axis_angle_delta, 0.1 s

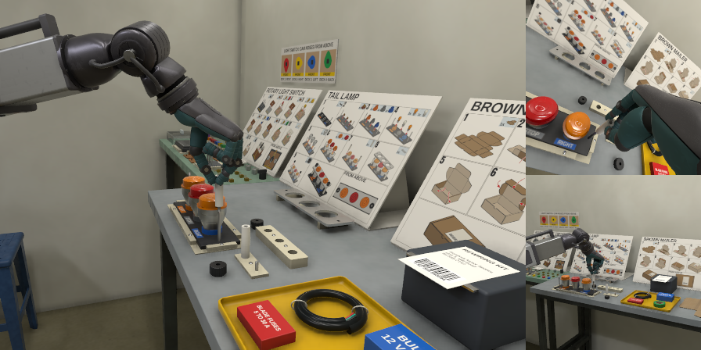R 711 -86 126, 0 7 -100, 99 13 1, 2, tips 14 39 121, 24 60 122, 6 50 121, -8 29 64, -17 31 57. Base. Camera 727 -732 282, 9 97 -23, 100 -9 3

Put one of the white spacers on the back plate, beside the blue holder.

position: 0.0 0.0 -0.5; gripper: 0.0; thumb: 0.1 0.7 -0.2; index: -0.1 -0.8 -0.2; middle: 0.0 0.1 0.1; ring: 0.0 0.0 0.0; little: 0.1 0.0 0.1
base: 0.0 0.0 0.0
